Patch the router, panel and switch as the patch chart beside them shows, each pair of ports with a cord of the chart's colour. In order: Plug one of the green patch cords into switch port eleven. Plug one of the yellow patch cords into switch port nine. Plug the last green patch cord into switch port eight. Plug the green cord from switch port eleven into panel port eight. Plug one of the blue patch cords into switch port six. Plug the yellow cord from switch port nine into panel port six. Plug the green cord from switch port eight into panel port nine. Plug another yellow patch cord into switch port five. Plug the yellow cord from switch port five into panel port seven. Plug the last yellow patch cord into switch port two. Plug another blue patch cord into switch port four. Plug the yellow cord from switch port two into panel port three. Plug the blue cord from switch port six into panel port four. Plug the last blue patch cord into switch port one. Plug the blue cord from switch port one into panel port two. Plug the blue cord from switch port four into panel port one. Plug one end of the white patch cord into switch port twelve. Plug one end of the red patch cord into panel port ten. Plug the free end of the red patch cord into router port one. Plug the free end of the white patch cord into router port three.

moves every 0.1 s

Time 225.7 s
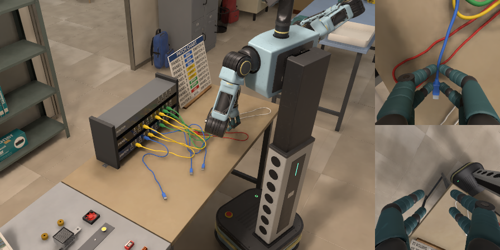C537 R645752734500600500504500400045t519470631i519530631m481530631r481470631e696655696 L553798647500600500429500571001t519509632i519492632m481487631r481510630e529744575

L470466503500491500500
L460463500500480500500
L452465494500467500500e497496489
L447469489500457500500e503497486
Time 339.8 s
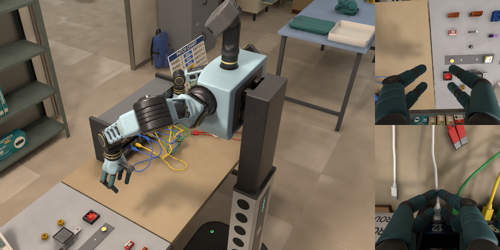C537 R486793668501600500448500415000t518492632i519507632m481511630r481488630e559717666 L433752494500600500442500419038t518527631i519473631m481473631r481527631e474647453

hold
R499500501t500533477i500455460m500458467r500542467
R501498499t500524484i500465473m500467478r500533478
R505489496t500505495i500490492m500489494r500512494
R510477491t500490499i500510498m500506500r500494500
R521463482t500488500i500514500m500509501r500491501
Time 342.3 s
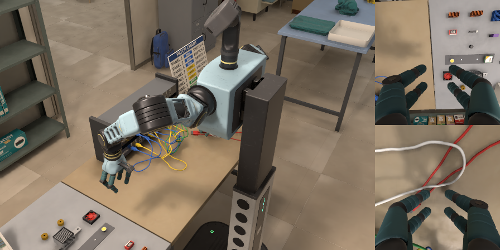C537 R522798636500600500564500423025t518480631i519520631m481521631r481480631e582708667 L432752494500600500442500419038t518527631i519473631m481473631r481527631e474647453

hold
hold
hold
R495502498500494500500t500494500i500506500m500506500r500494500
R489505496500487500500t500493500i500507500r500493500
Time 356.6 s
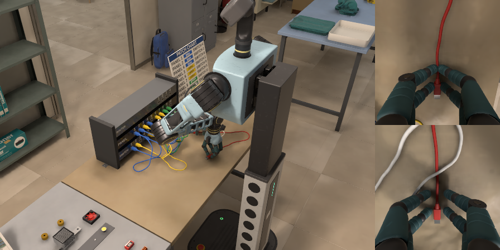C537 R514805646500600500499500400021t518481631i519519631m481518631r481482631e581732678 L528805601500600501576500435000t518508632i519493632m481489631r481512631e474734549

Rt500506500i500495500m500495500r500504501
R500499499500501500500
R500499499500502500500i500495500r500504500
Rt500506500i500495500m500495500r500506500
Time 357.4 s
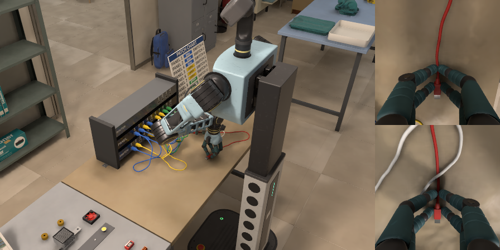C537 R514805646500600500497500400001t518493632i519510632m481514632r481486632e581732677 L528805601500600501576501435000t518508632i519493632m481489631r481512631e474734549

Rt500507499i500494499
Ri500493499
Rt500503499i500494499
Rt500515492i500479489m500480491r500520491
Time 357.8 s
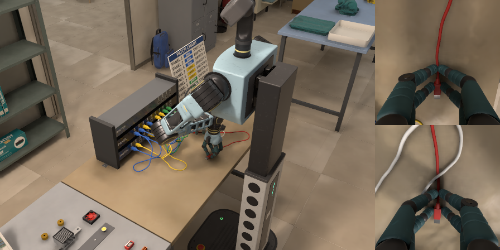C537 R514805646500600500497501400000t518493633i519509633m481514632r481486631e580732677 L528805601500600501576501435000t518508632i519493632m481489631r481512631e474734549

Rt501527483i500464474m500464477r500536478
Rt501534474i500455459m500456464r500544465
hold
R499499499 L500500498
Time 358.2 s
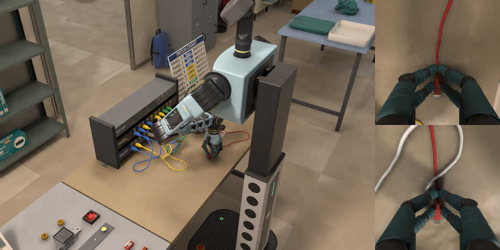C537 R514805646500600500497501400000t518494632i519508632m481512631r481489631e580732677 L528805601500600501576500435000t518508632i519493632m481489631r481512631e474734549

R492491499i500456461 L497490495
R483480500500501500500 L493477492500501500500
R474470502500506500500 L485463489500506500500e477482492
R470464504500513500500 L477455486500513500500e470474491
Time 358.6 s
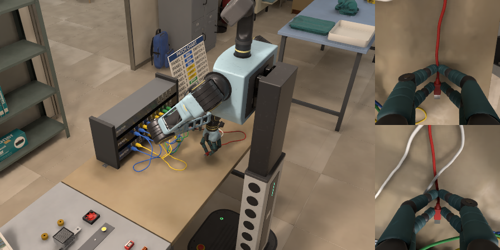C537 R508798646500600500494500400000t518494632i519508632m481512631r481489630e577732677 L525797598500600501574501432000t518508632i519493632m481489630r481512631e470731547

R471459506500520500500 L470452486499523500500
R475455509500526500500 L466451487499531500500
R479453511500529500500 L463452491499536500500
R480454514501529500500 L462452495499538500500
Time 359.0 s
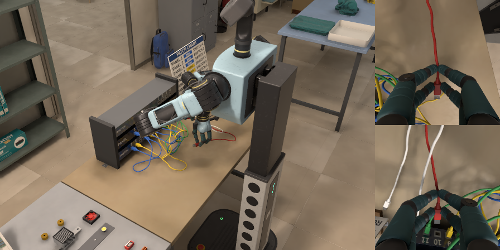C537 R500785649500600500468500405000t518494632i519508632m481512631r481489630e570731677 L515782595501600501550501413000t518508632i519493632m481489630r481512631e458719543

R477458516501521500500 L461453500499539501500
R474465519500512500500 L460454504500539501500
R474483519500505500500 L457458509500539500500
R477500517 L455461513499538500500e484457489
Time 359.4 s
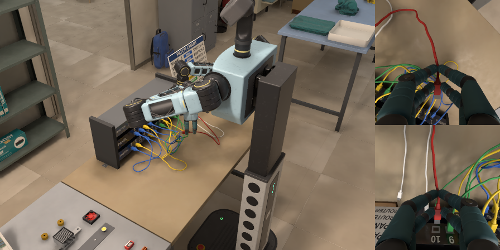C537 R490773656501600500450500413000t518494632i519508632m481512631r481489630e563729678 L499765596501600501500501400000t519508632i519493632m481489630r481512631e450704538

R485507511 L453467518499534500500
L454471521500527501500
L459479520500517500500
R501500500 L468484516
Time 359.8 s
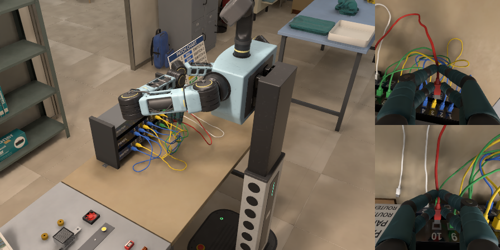C537 R487775658501600500450500414000t518494632i519508632m481512631r481489630e560729677 L483756603501600500470501404000t519508632i519493632m481489630r481512631e447693535

L481491510
hold
hold
hold
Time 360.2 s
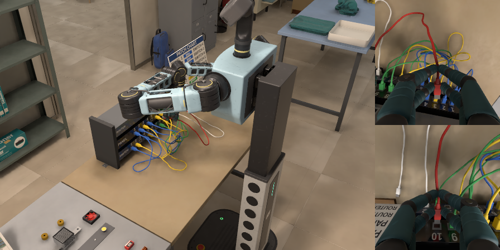C537 R487775658501600500450500413000t518494632i519508632m481512631r481489630e560729677 L479754605501600500470501405000t519508632i519493632m481489630r481512631e447692535

L501500499500500501500
hold
hold
R498500501
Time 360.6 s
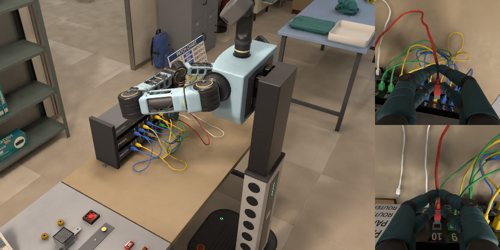C537 R487775658501600500450500413000t518494632i519508632m481512631r481489630e560729677 L479754605500600500470500405000t519508632i519493632m481489630r481512631e447692536

R496501503
R493501504
R493500504500499501500
R492499505
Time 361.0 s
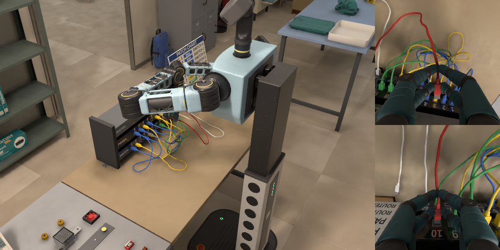C537 R484775660500600500450500413000t518494632i519508632m481512631r481489630e559728677 L479754605500600500470500405000t519508632i519493632m481489630r481512631e447692536

R491498506
R490497507
R489498507
R490499506
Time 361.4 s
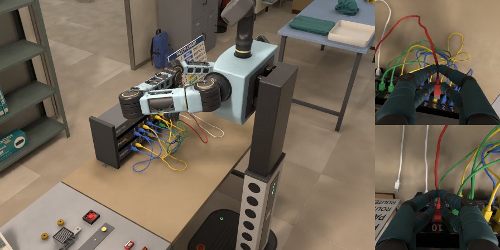C537 R482775662500600500451500413000t518494632i519508632m481512631r481489631e556727677 L480754604500600500470500405000t519508632i519493632m481489630r481512631e447692536

R493500505
R497499502
R499499501
R499499500
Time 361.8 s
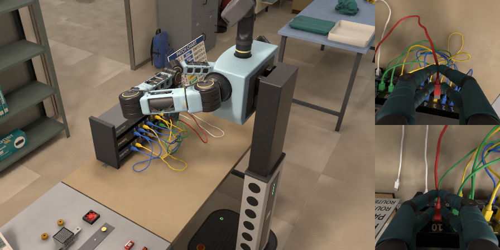C537 R482775662500600500451500413000t518494632i519508632m481512631r481489631e556727677 L480754605500600500470500405000t519508632i519493632m481489630r481512631e447692536

hold
hold
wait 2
R500499500t501530478i500460466m500460469r500539470
R501498499t500514490i500477484m500476486r500523487
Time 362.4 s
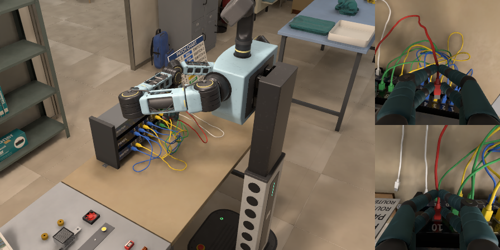C537 R482775662500600500451500413000t518494632i519508632m481512631r481489631e556727677 L480754605500600500470500405000t519508632i519493632m481489630r481512631e447692536

R505489498t500493498i500503497m500500498r500500498
R512479499500501500500t501485499i500513499m500509500r500490500
R527476509500502500500t501484500i500516500m500510500r500489500
R542483522500504500500t501488501i500513502 L502499501500501500500
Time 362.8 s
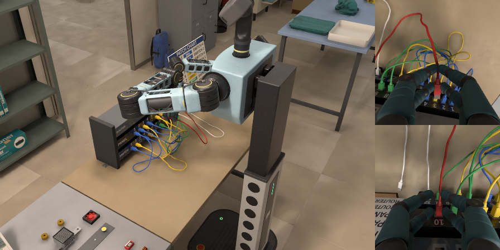C537 R485770662500600500450500414018t519482631i519516630m481518631r481483630e559727679 L479754605500600500470500405000t519508632i519493632m481489630r481512631e447692536

R548501536500510500500t500496500i500506501m500504500r500496501 L503500514500503500500
R546518544500516500500 L502500530500506500500
R537535546500520499500t500501500 L501501545500511500500
R528545545500520499500i500499500 L499502552500515500500
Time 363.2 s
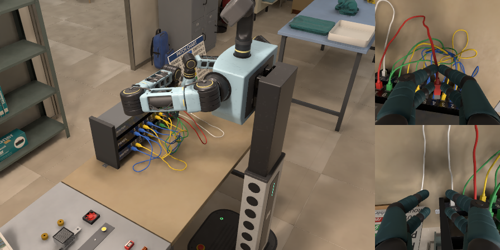C537 R499772674499600500439499421028t519478631i519522631m481522631r481478631e576724684 L480754611500600500465500406000t519508632i519493632m481489630r481512631e448693544

R517553538501518499500 L495503555501516501500
R509555529501514500500 L491504553501515501500
R502549519 L486505546
R499538511 L484505536
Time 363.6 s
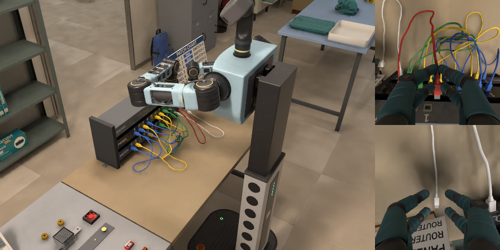C537 R504792688500600500424500435026t519479631i519521631m481521631r481479631e580726683 L477756632500600499448499414000t519508632i519493632m481489630r481512631e453693559

R498522504 L487504522
R498509500
hold
hold
